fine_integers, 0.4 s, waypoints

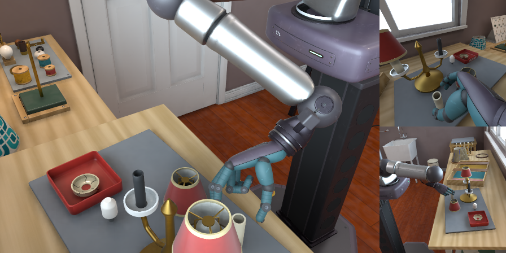R 433 229 87, 46 49 -74, 73 -68 0, 57, tips 15 11 124, 24 84 126, 6 82 125, -9 40 66, -21 39 60. Base. Camera 732 566 608, -40 -69 -60, -87 50 0
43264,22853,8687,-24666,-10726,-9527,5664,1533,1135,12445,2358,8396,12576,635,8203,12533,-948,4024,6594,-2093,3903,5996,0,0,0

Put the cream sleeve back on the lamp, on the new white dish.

44068,23706,4948,-24671,-10724,-9526,4617,1538,1597,12445,2356,7875,12578,635,7703,12533,-953,4043,6590,-2073,3893,5995,-10,3,0
